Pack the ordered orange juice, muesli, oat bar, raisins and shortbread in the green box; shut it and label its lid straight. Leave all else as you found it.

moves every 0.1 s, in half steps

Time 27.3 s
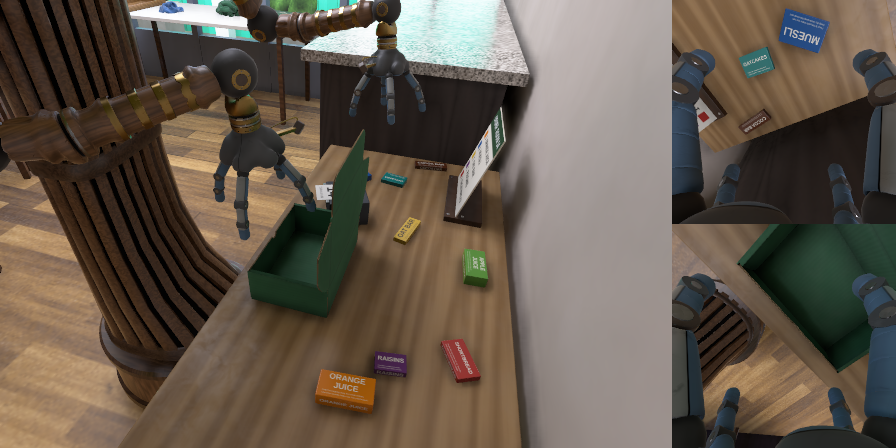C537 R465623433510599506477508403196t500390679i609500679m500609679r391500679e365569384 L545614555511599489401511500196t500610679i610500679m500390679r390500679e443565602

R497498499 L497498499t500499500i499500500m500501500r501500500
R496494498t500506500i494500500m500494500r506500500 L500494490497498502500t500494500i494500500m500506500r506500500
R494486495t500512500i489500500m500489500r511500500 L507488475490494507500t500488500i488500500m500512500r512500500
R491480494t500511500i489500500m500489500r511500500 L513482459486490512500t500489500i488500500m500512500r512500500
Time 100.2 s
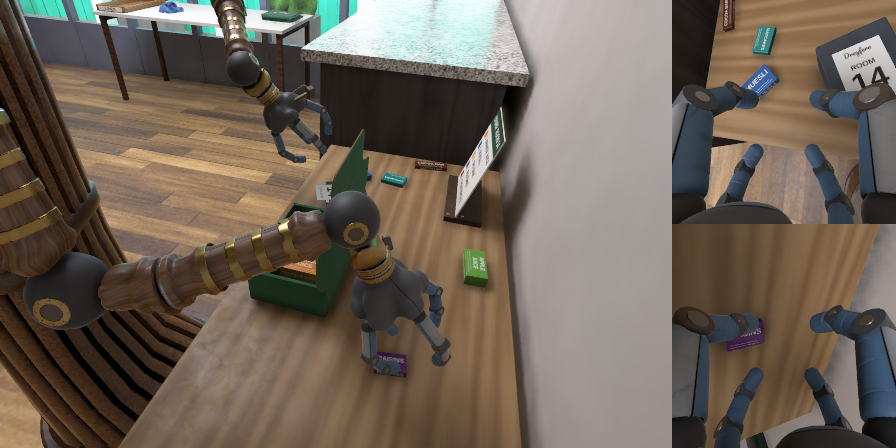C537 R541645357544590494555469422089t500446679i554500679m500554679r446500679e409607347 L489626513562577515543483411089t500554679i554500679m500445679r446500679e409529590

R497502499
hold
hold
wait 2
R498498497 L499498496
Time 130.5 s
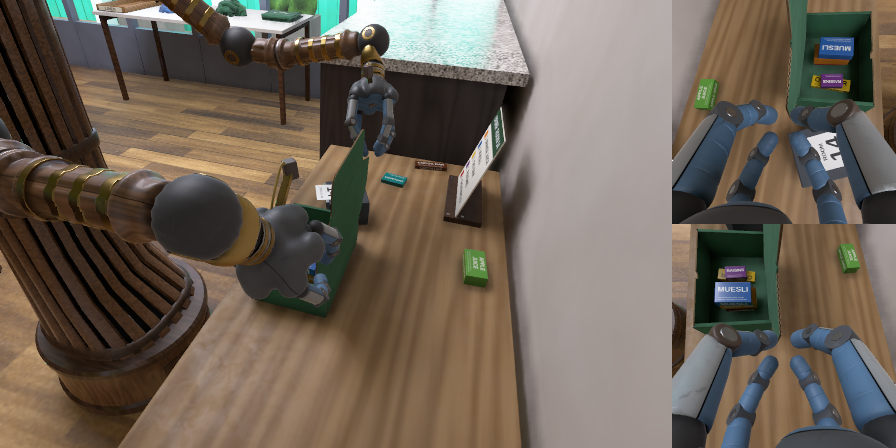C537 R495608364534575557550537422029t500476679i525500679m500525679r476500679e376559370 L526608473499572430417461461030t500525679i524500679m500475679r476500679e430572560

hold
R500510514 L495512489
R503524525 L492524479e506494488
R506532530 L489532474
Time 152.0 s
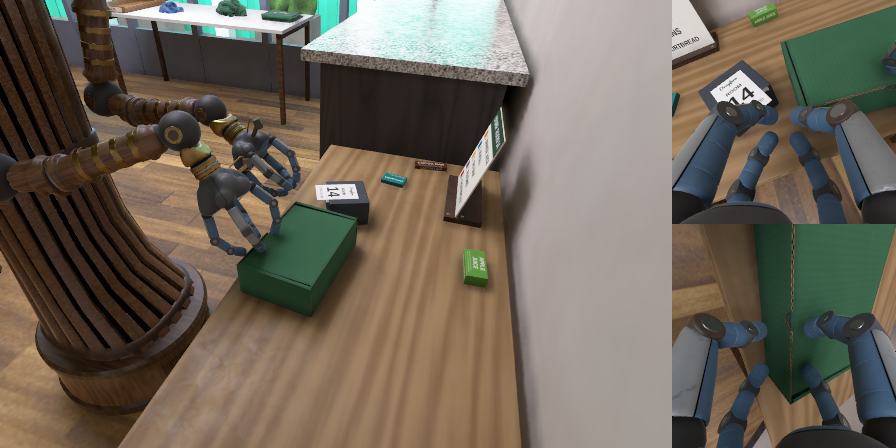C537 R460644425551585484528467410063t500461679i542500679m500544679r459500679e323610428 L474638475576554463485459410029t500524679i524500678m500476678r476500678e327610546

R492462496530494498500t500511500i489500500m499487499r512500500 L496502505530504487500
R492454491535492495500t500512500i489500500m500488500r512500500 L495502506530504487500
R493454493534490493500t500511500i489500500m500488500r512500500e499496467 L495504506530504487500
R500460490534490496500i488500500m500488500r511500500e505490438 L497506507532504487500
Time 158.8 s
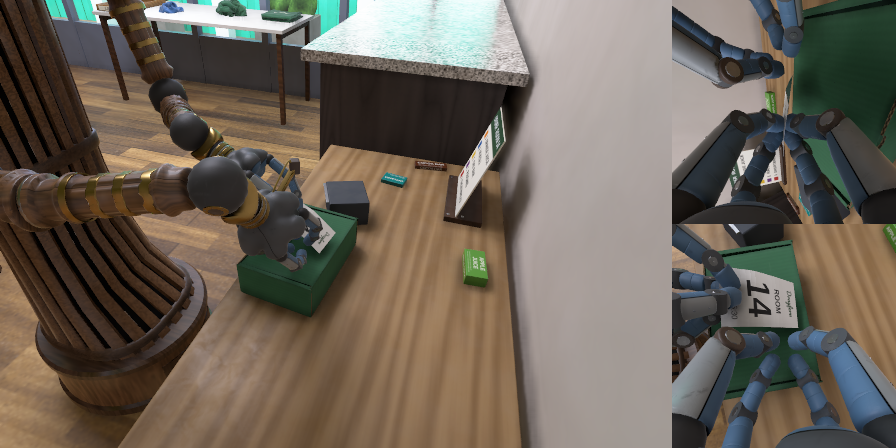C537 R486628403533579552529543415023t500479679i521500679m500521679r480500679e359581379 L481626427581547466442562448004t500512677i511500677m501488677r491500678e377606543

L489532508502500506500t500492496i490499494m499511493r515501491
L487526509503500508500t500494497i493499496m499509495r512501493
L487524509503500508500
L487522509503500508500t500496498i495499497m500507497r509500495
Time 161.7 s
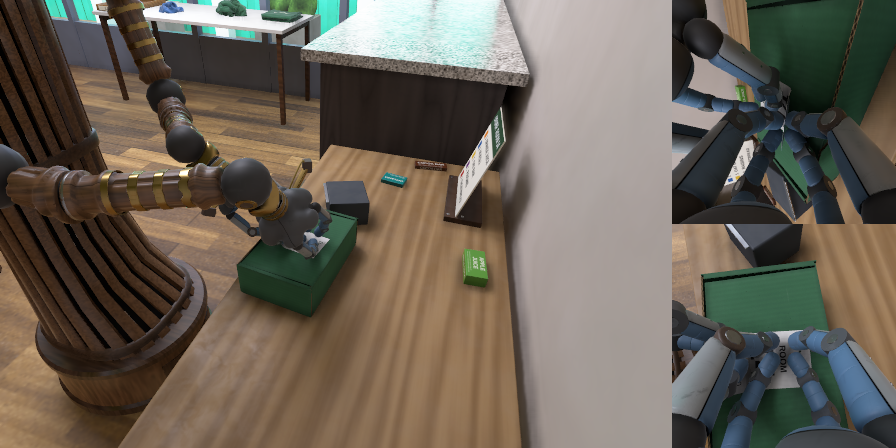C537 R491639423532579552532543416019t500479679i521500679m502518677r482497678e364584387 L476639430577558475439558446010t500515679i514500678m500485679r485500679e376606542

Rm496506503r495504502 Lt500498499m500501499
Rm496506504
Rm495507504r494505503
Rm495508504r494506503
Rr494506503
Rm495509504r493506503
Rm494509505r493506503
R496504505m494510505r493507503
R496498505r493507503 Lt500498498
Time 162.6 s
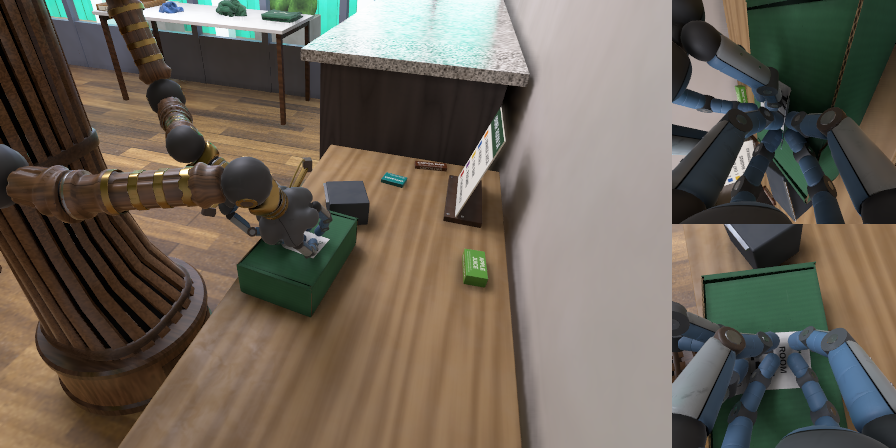C537 R491638423532579552532543416021t500479679i521500679m501519679r480500678e364584387 L476639430577558474439558446010t500515679i514500678m500485678r485500679e376606542

R498494504m494510504r493506503
R497492502r493504503 Lm500501499
R497492502r495502502 Lt500497499
hold
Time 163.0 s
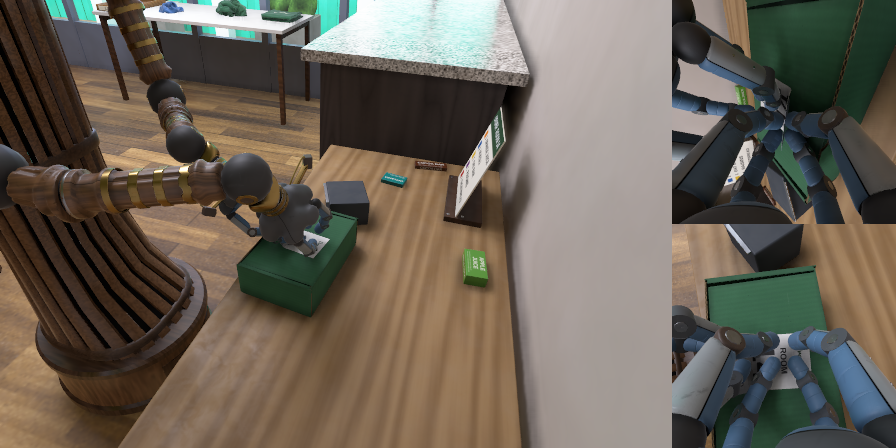C537 R491637423532579553532543416026t500479679i521500679m497524681r476505680e364584387 L476639430577558474439558446010t500515678i514500678m500486678r485500679e376606542

Rm499504501r498499501
Rm500503501r499498501
Rm500502500r500498500 Lm499502500
R498494501m501502500r501497499
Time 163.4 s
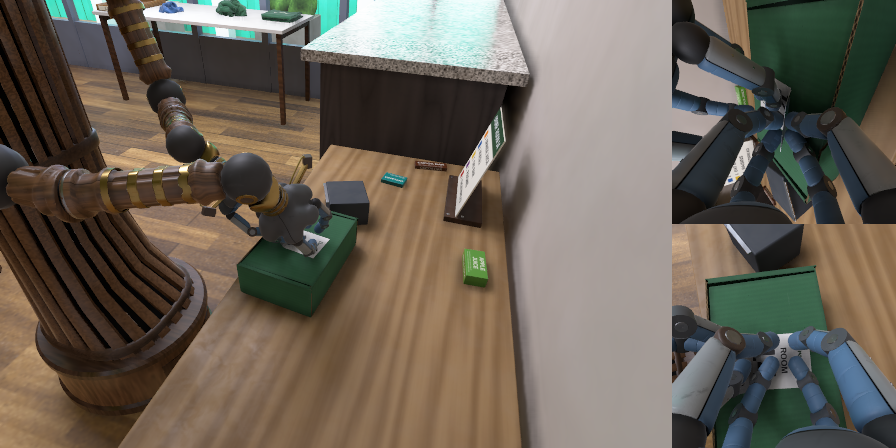C537 R491637423532579553532543416027t500479679i521500679m497525681r475503681e363584387 L476639430577558474439558446009t500514678i514500678m501485678r485500679e376606542

R498486501m501501500r502497499
R501480502m502498499r503498499
R503482501m502495499r503499499
Rm502495498
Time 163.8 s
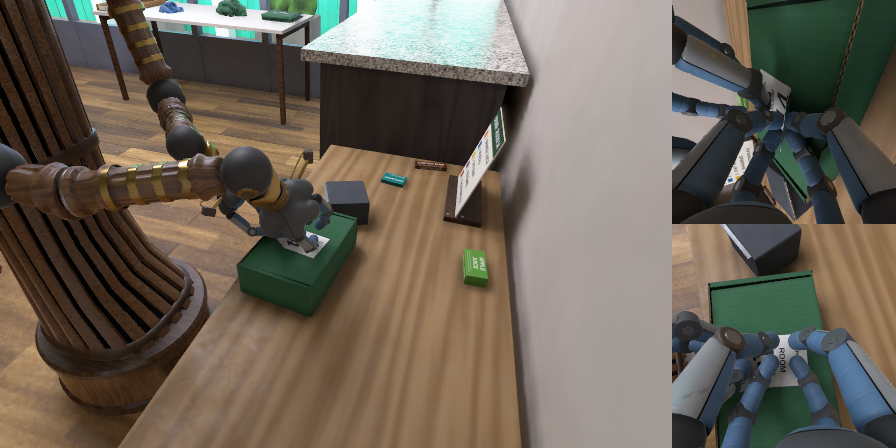C537 R491634423532579552532543416025t500479679i521500679m499523680r478500679e364583387 L476639430577558474439558446009t500514678i514500678m500486679r485500679e376606542

R499496503
Lm499501499
hold
Lt500501499i503500500m499499498r497500500
R495508503 Lt500507500i508500500m499492499r492500500
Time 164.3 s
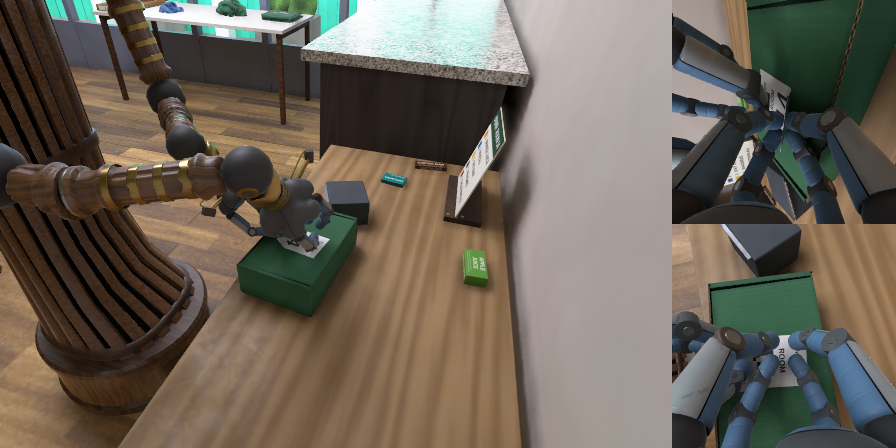C537 R491634423532579553532543416023t500479679i521500679m500521679r478500679e364583386 L476639430577558474439558446009t500514678i515500678m500486678r485500679e376606542

R493520505 L498496504t500509500m499490499
R495522503 L497496502t500510501i506500501m500491501r493500501
R497520502 Lt500509501m500496502r494500501
R498514501
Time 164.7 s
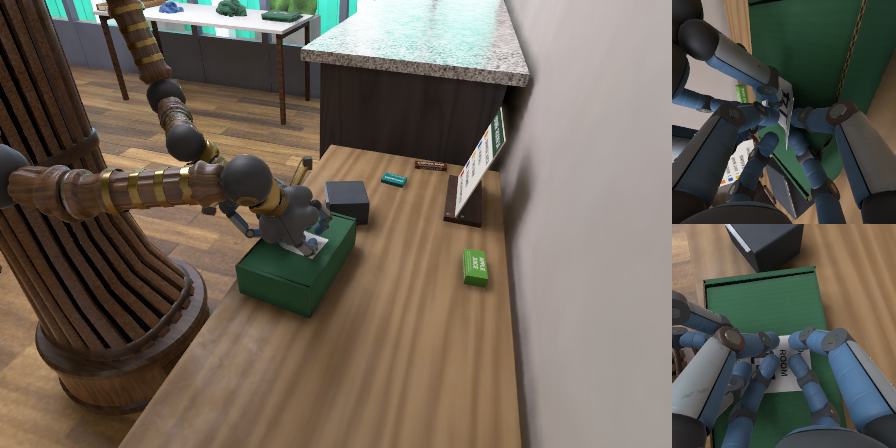C537 R491638423532579553532543416022t500479679i521500679m500520678r480499679e364584388 L476638430577558475439558446027t500523677i522500679m500476678r479499678e376606542

R499510503 Lt500504501i499500499m500499500r498501500
R505508504500506500500e506496498 L492498503t500496499i492500496m500506496r507501497
R512506504500510500500m499504502r498503501 L486496505498500501500t500491497i486500493m500512493r514501494
R514504503500510500500r497504502 L475494510t500488495i484500492m500515492r516500492
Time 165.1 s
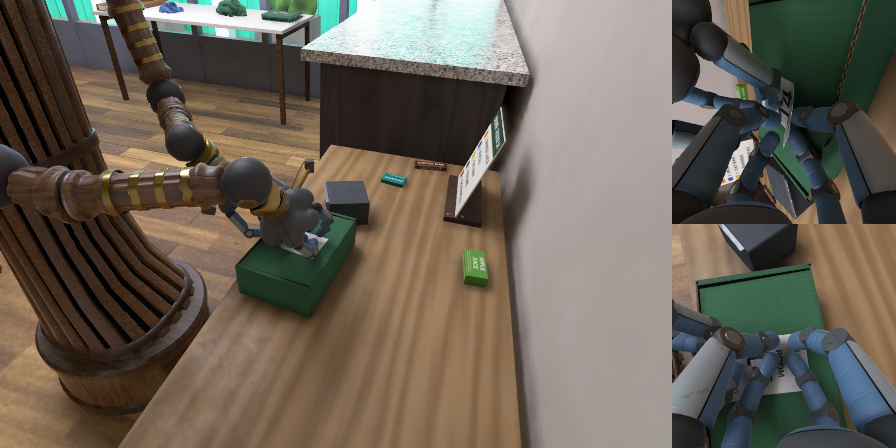C537 R492639423534579551529543415018t500479679i521500679m501516676r482497677e364584387 L475638431577559475439557446022t500523678i515500675m500481675r484500675e375607542

R514504503500510500500m499507504r496505502 L466486514i489500494m500510495
R509504503500510500500m498509505r495505503 L455480519t500492496i496500498m500504498r509501495
R502504503499510498500m498510505r494506503 L452476529500500500500t500499500i500499500m501499501r506500497
R496506505499510498500m499510505r493506503 L469474551501500504500t500504502i502500502m500497502r501500500
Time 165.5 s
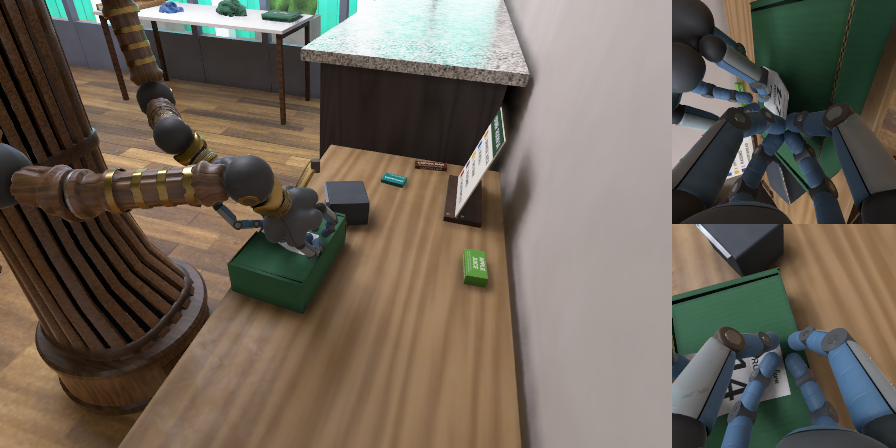C537 R494639423537579549522544413018t500479679i521500679m500516677r482497678e364585388 L467635434577559474438557446009t500515675i510500673m500487673r487500675e365609544

R490506507499510498500m499511505r493507503 L490468573500502510500t500504503i504500503m500495503r499499501
R481508511500512500500m499512506r493507503 L499464590499502513500t500503502i508500503m500495503r494499502
R473508517500518500500m498512505r492506504 L505466594499502513500t500505502i512500504m500492504r489500504
R463510521500524500500r490504504 L506466596499502513500
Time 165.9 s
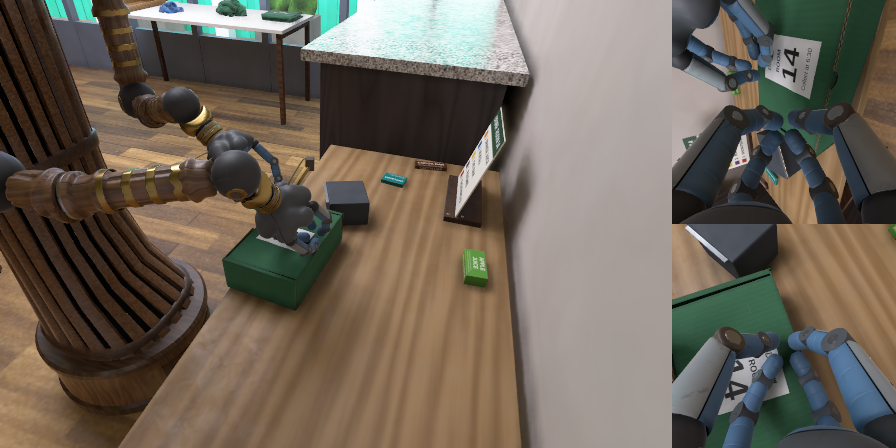C537 R492638424542579546515543411022t500479679i521500679m504520679r483502677e357590391 L466629450571564472433552447018t500519677i515500676m500482676r485500676e350611547

R457510522501526502500 L504464597499500513500t500503501
R457510525501526502500m493509503r488501505 L504464597499500513500
R459510526499524503500m492508503r488501505e452536543 L506466596500502514500m500500501
R467510523499520503500r487499506e463526535 L506466593500502514500
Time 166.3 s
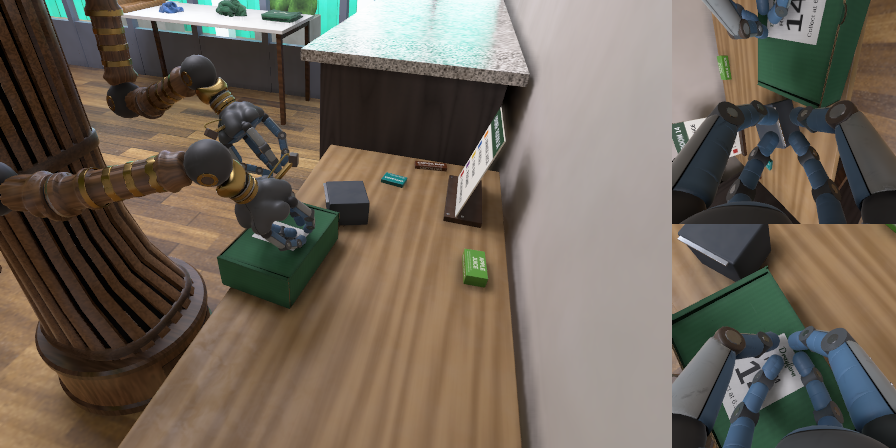C537 R483638428551578535496543410025t500479679i521500679m506523680r482503677e344599401 L466621473563572470426543448027t500523679i523500678m500477678r477500678e343611548

R475508517501516502500m490506503r487499506 L504468587499502513500
R479492512501512502500m490505502r487499506 L504476565500500510500
R479474508498510501500t500498500i503500500m489507502r484499506 L504484544500500507500
R472462495494506499500t500492500i508500500m489512500r481499503 L500490524
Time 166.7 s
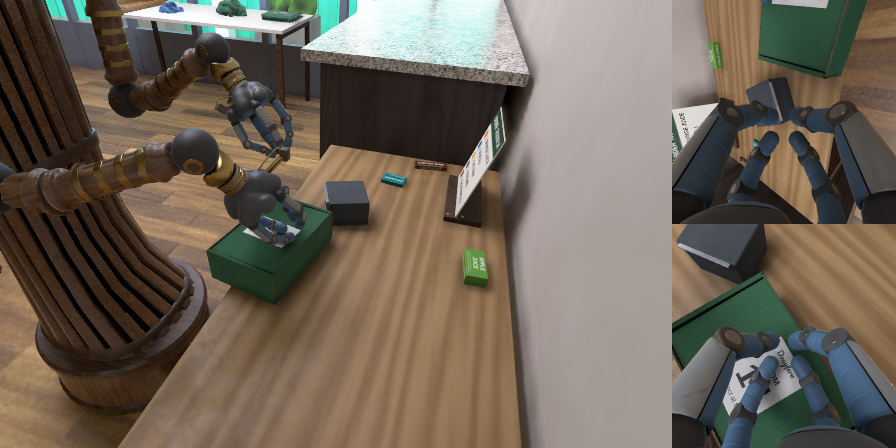C537 R479636429554579530487543411030t500478679i521500679m497528682r471502682e339603407 L467616487557576469423537449027t500523679i523500678m500477679r477500678e344612549

R461454483488500496500t500487500i513500500m499510498r489498498
R450456467481494494500t500484499i517500500m504511497r492499496
R440462456477488494500t500484500i518500500m506511498r492499497e463512516
R439466450474484494500t500489500e462512519
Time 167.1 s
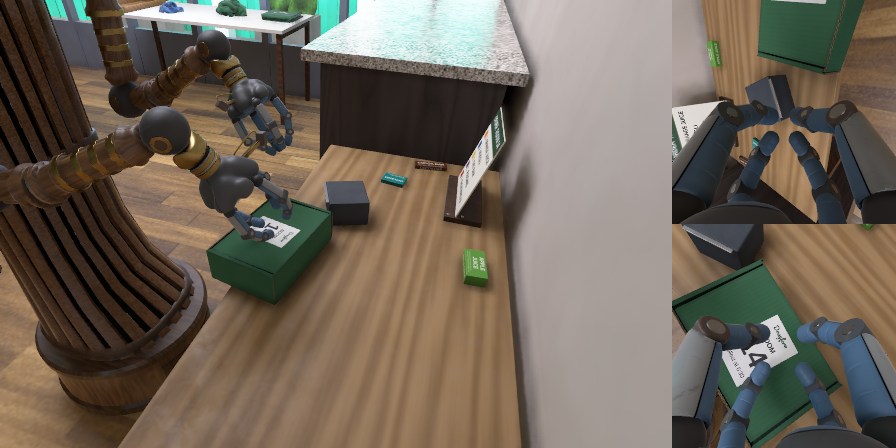C537 R468627422557580522492531405059t500461679i538500679m498540679r459500679e331607412 L467616488557576469423537449027t500523679i523500678m500477679r477500678e344612549

R437466448474484494500i507500500m502505500e463512531
R439466450474484494500
R439466450474484494500
R436466450474484494500
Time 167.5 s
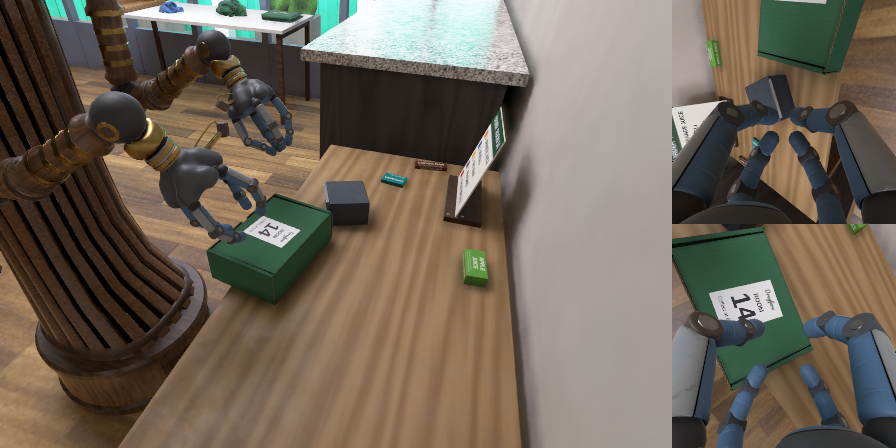C537 R455619410559579513506512401070t500455679i545500679m500544679r455500679e323610423 L467616488557576469423537449027t500523679i523500678m500477679r477500678e344611549

R436466450474484494500
R441470453475484495500
R447472459477486494500
R461478469482490495500
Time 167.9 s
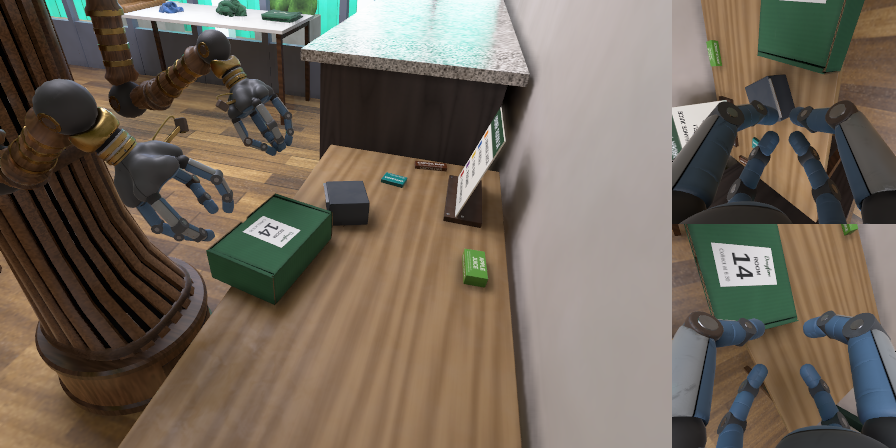C537 R443612399563577506518493402070t500455679i545500679m500544679r455500679e320611439 L467616488557576469423537448027t500523679i523500678m500477679r477500678e344611549

R474486479487496499500
R486494490
hold
hold
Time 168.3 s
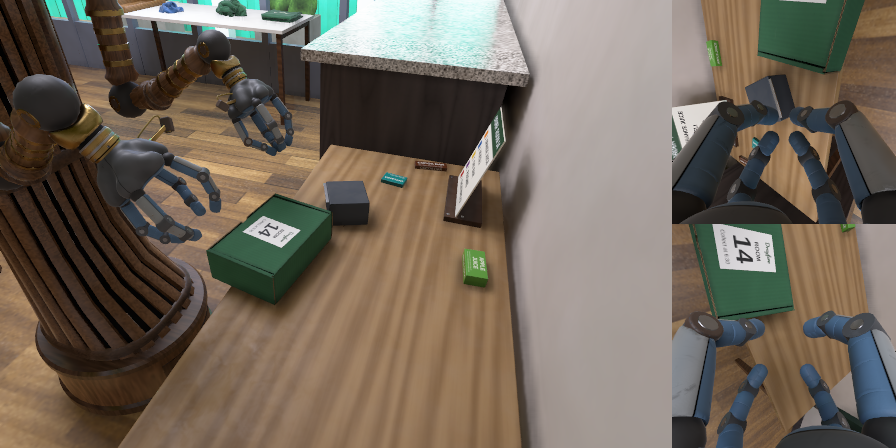C537 R439611396563577503520488403070t500455679i545500679m500544679r455500679e320611442 L467616488557576469423537448027t500523679i523500678m500477679r477500678e344611549

R498498501500498500500
hold
R498498501500500500500
hold
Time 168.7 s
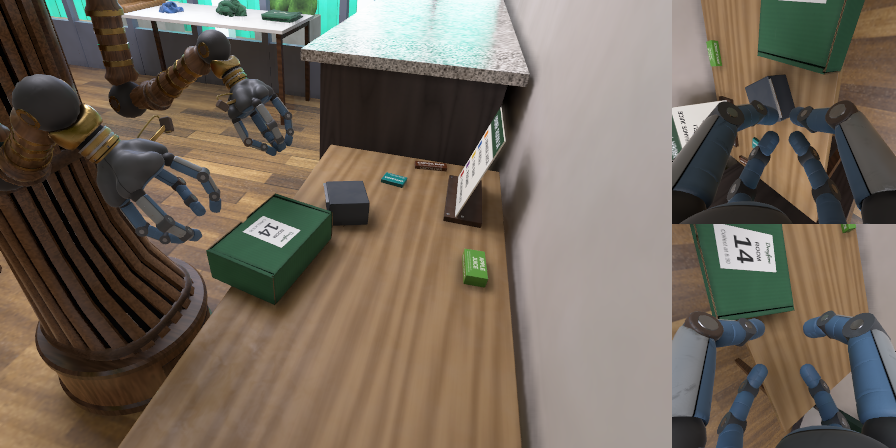C537 R439611396563577503520488403070t500455679i545500679m500544679r455500679e320611441 L467616488557576469423537448027t500523679i523500678m500477679r477500678e344611549

L496500498t500503500i503500500m500496500r496500500
L487512482t500506500i507500500m500493500r493500500
L475524464t500506500
L462534446504498499500e475500488
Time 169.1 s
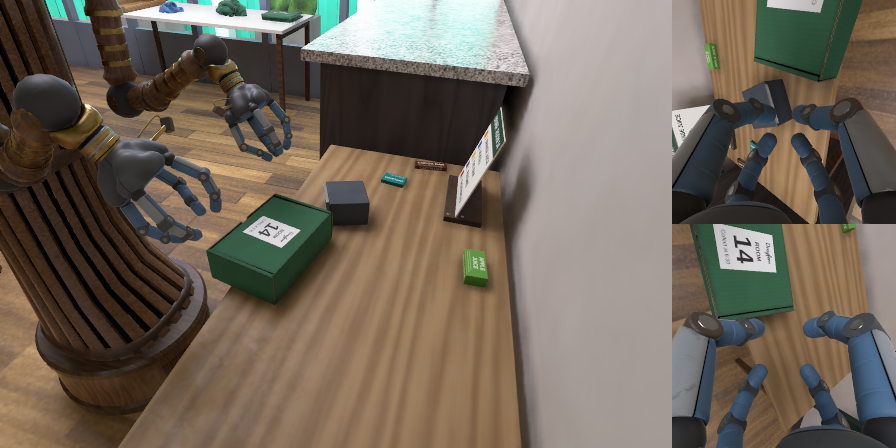C537 R439611396563578503520488403070t500455679i545500679m500544679r455500679e320611441 L464619484557576469423537448037t500528679i528500678m500472679r472500678e342611548

L452540434506498498500
L447544430508500497500
L445544431508502497500
L444546434507502495500
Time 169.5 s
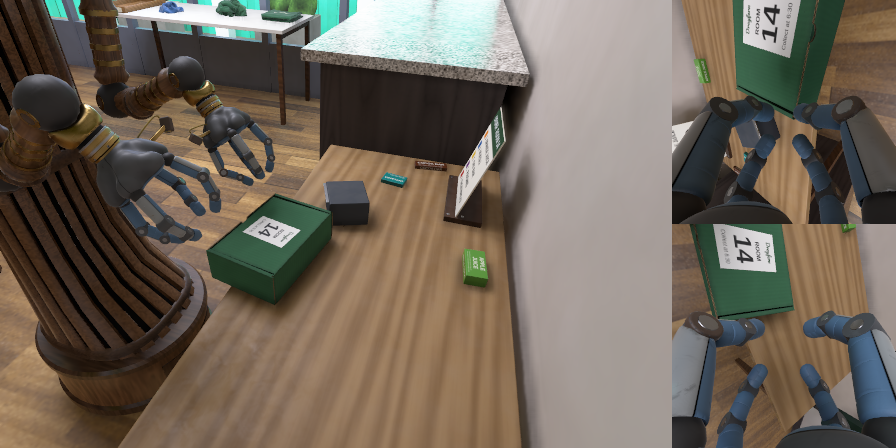C537 R439611396563577503520488403070t500455679i545500679m500544679r455500679e320611441 L454628468558577474423541450040t500530679i530500678m500470679r470500679e335611546

L442548438505504497500
L443552439504508495500
L449554440501510494500
L452558441499510496500
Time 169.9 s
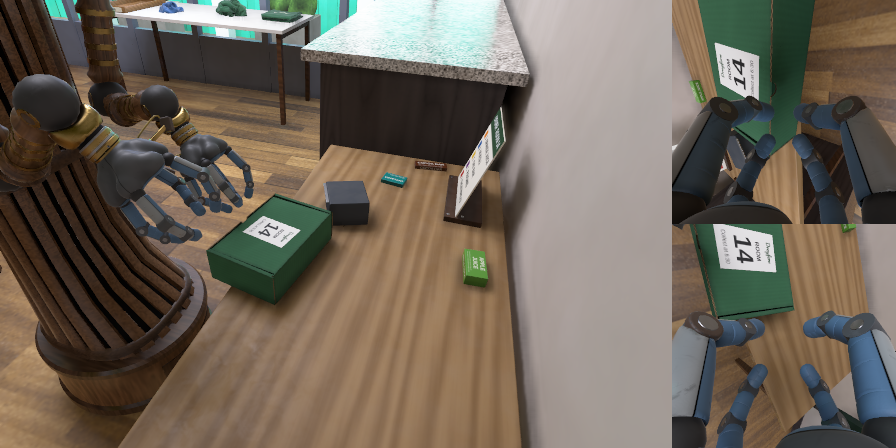C537 R439611396563578503520488403070t500455679i545500679m500544679r455500679e320611441 L442640454560576474423545456040t500530679i530500678m500470679r470500679e330610546

L460560445499508496500
L473554451499508496500
L491546462499506498500
L507534475
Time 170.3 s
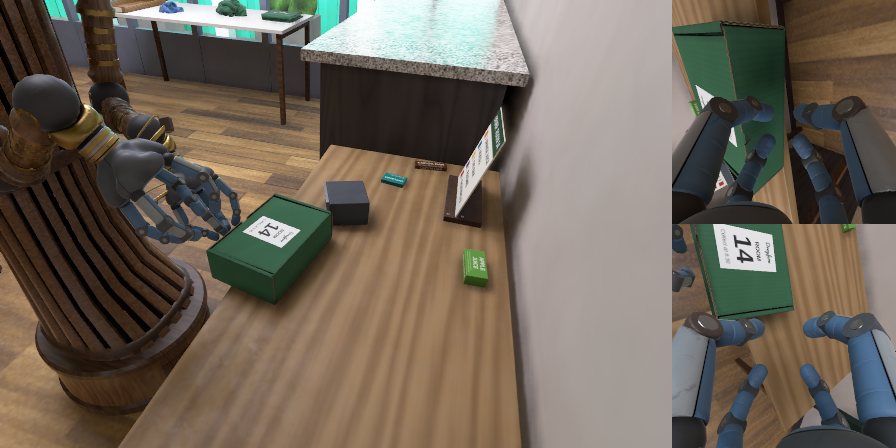C537 R439611396563577503520488403070t500455679i545500679m500544679r455500679e320611441 L436651444560574471422548459040t500530679i530500678m500470679r470500679e332611546

L521520485
L525508487
L525500487499498498500
L527498483500496500500
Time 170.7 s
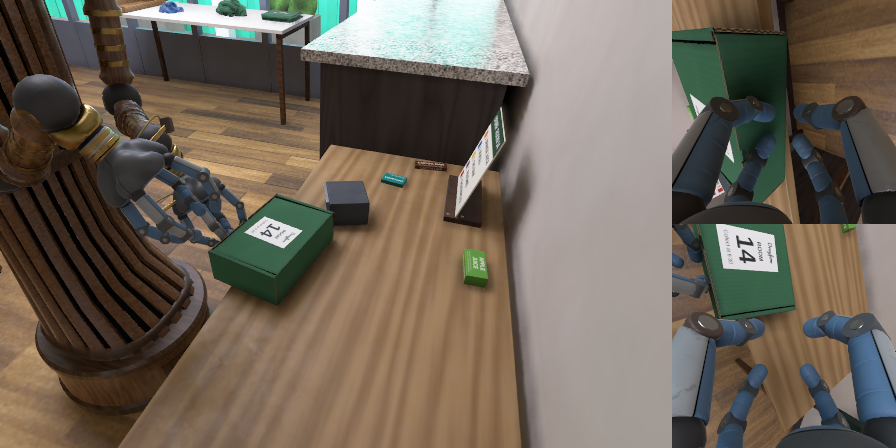C537 R439611396563577503520488403070t500455679i545500679m500544679r455500679e320611441 L441656439561574471422548459039t500530679i529501678m499471679r470500679e341611546

L530498479498496501500i501498501
L532498480498496501500
L532498480500496500500i502498502m502498501
L533496482500496500500
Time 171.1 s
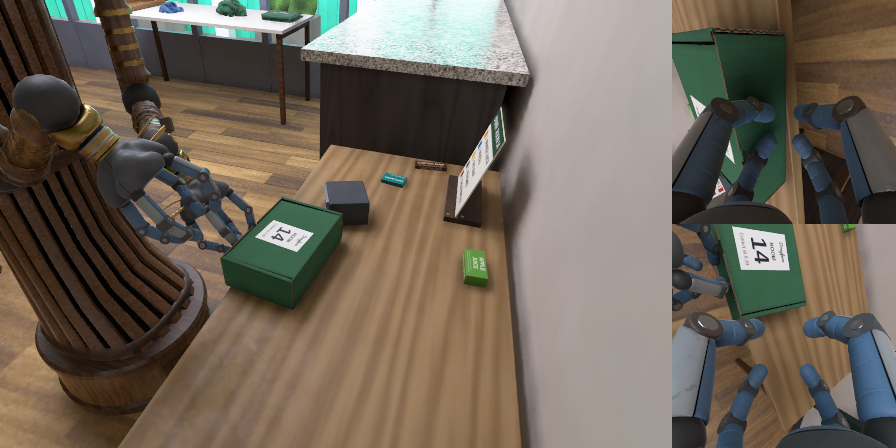C537 R439611396563577503520488403070t500455679i545500679m500544679r455500679e320611441 L448656434562574473424548456039t500530679i529500678m499472678r470500679e357611546

L531496481500496500500e575488492
L531496481498496501500m502497501
L531496481498496501500
L525498483500496500500
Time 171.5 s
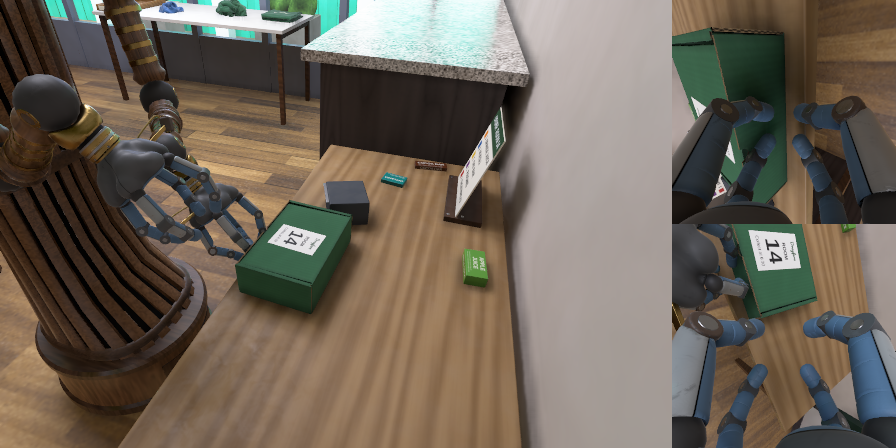C537 R439611396563577503520488403070t500455679i545500679m500544679r455500679e320611441 L455656430563574475425548453039t500530679i530500679m500471679r470500679e371608543

L515496490
L492486503
L471476518t500503500i503500499m502494501r497500500
L469462536500498500500t500508500i508501499m500491500r491500500
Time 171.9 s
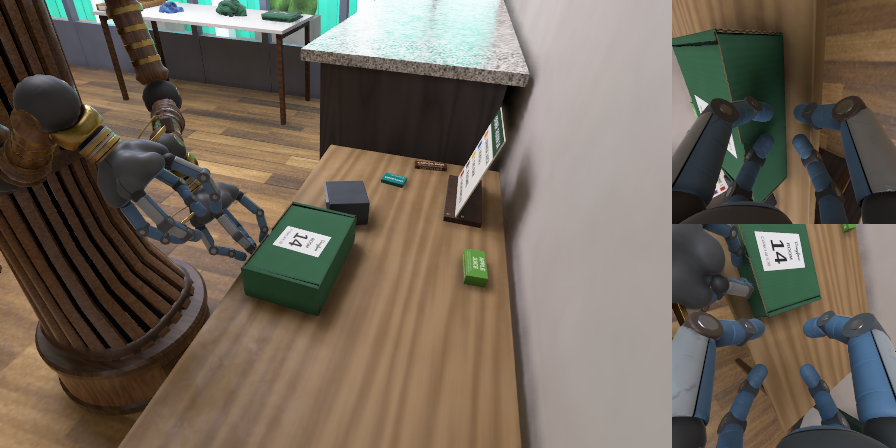C537 R439611396563578503520488403070t500455679i545500679m500544679r455500679e320611441 L454653430563574476426547453042t500530679i531499679m501468679r470500678e371608543

L480450548500498500500t500514500i513501499m499487499r486500500
L496444557t500512500i512501500r488500500
R499500503 L506442561m499493500
L510442564
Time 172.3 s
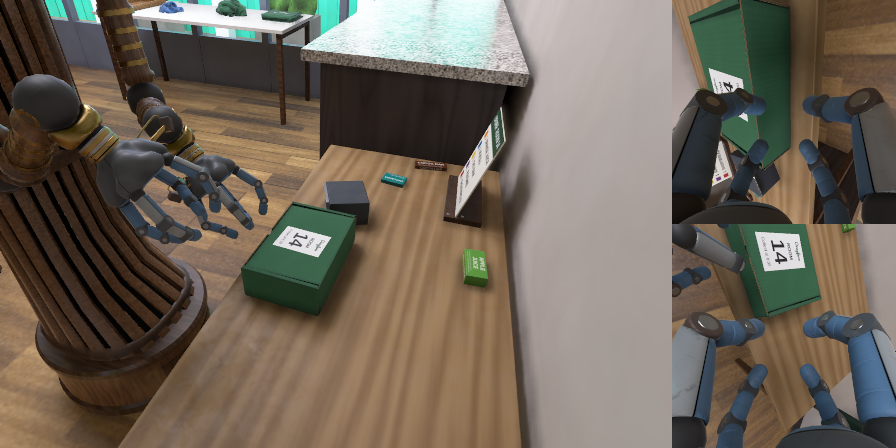C537 R439611396563577503520488403070t500455679i545500679m500544679r455500679e320611441 L452641441562574476426547452068t500544679i543500679m500456678r457500678e357611546

L511442565
L510440564
L512440562
L511442561
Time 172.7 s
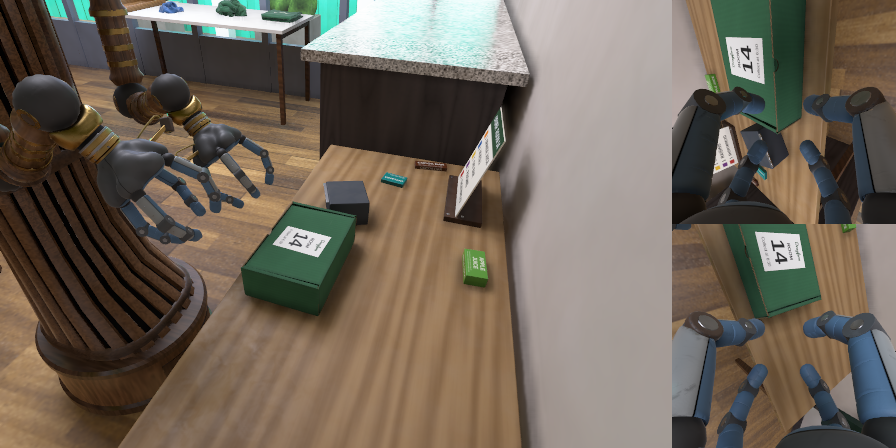C537 R439611396563577503520488403070t500455679i545500679m500544679r455500679e320611441 L455628455563574476426547452070t500545679i544500679m500456679r456500678e347611547

L509446559
L508456546
L503470529
L501486516
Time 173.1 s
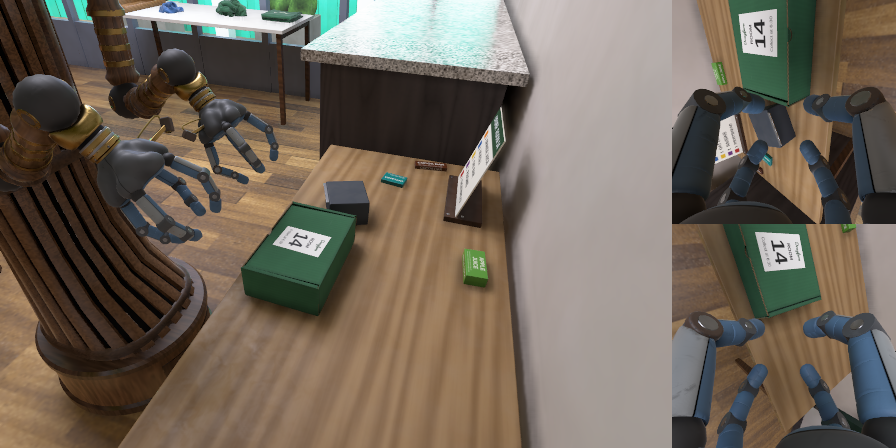C537 R439611396563577503520488403070t500455679i545500679m500544679r455500679e320611441 L457618465563574476426547452070t500545679i545500679m500455679r456500678e345611547

hold
hold
L498498501
hold
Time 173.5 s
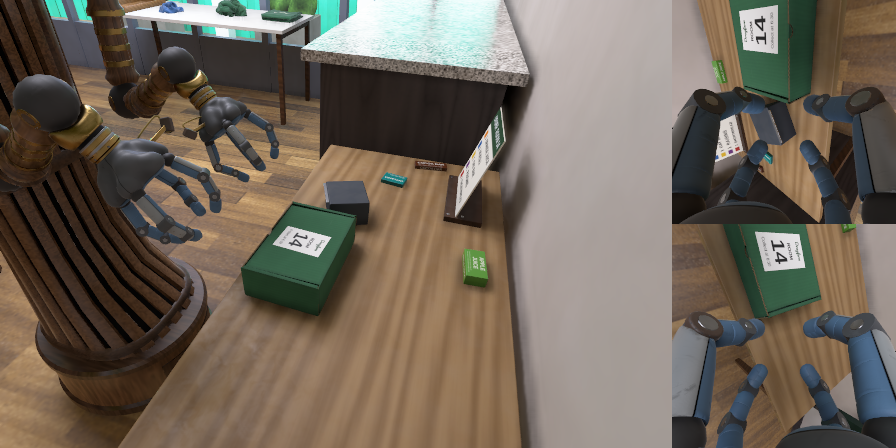C537 R439611396563577503520488403070t500455679i545500679m500544679r455500679e320611441 L457618465563574476426547452070t500545679i545500679m500455679r456500678e345611547

hold
hold
hold
hold
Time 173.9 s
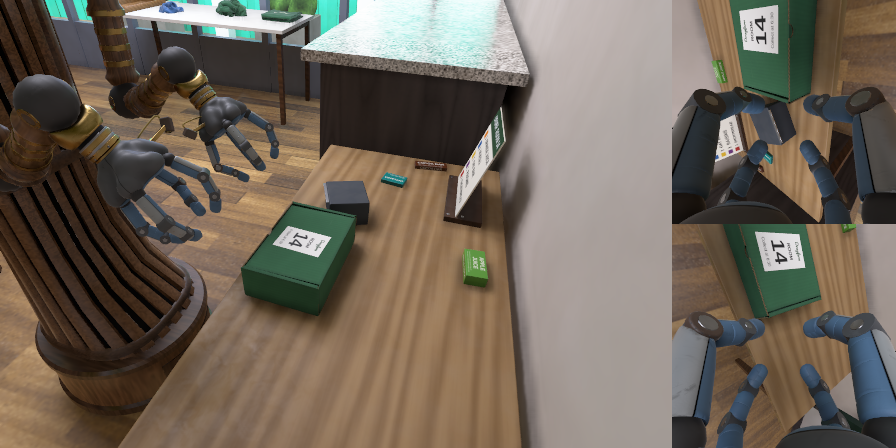C537 R439611396563577503520488403070t500455679i545500679m500544679r455500679e320611441 L457618465563574477426547452070t500545679i545500679m500455679r456500678e345611547

hold
hold
hold
hold
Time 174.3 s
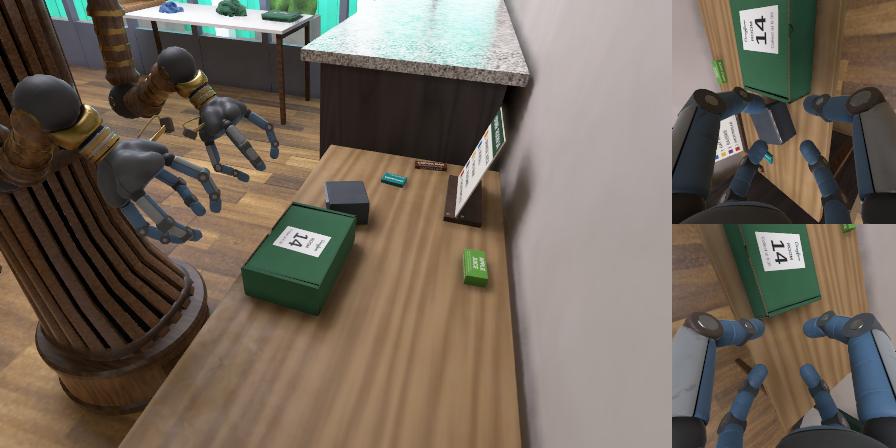C537 R439611396563577503520488403070t500455679i545500679m500544679r455500679e320611441 L457618465563574477426547452070t500545679i545500679m500455679r456500678e345611547

done
